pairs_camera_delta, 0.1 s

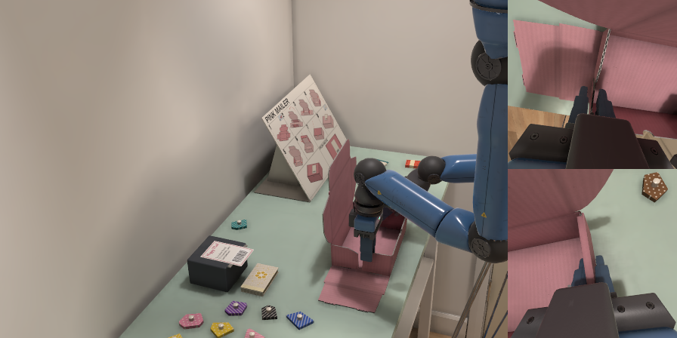R 347 138 1746, -54 60 59, 39 -43 81, 14. L 284 210 1534, 6 89 45, 39 -44 81, 17. Base. Camera 964, -6 -89 -45

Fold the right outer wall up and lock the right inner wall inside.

R: position x=+3 y=-5 z=+7 rotation rx=+0.3 ry=-0.1 rz=+0.6 grip=-4 | L: position x=-11 y=-10 z=-28 rotation rx=+0.0 ry=+2.0 rz=+0.5 grip=-8 | base forward=+0 left=+0 turn_left=+0.0
